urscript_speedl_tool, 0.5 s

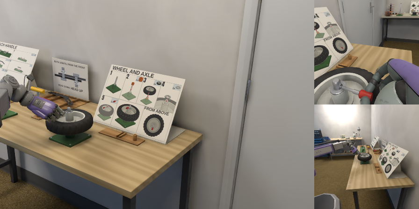R -387 548 1303, 30 76 58, 89 1 -46, 0, tips 18 36 105, 19 58 104, 7 32 70, -8 29 64, -17 31 56. Base. Camera 1473, 1 34 94, 100 -4 0

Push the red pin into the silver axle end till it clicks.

speedl(in_tool([0.040, 0.005, 0.032, 0.00, -0.01, -0.01]), a=5)
rq_move(255)
set_thumb([0.000, 0.000, 0.000])
set_index([0.000, 0.000, 0.000])
set_middle([0.000, 0.000, 0.000])
set_ring([0.000, 0.000, 0.000])
set_little([0.000, 0.000, 0.000])
set_base([0.000, 0.000, 0.000])
